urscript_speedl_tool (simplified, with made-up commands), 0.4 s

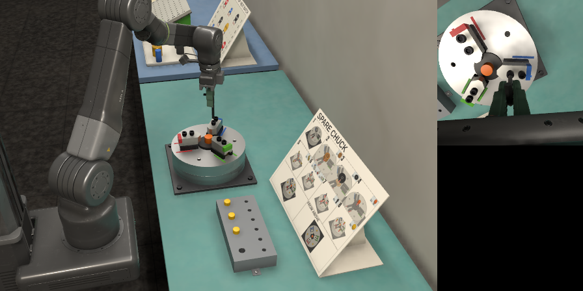R -30 825 1395, 1 100 1, 20 -1 98, 8. Base. Camera 1051, 0 59 81, 100 0 0

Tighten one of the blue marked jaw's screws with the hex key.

speedl(in_tool([-0.003, -0.003, 0.031, 0.01, 0.01, -0.40]), a=5)
rq_move(255)
set_base([0.000, 0.000, 0.000])
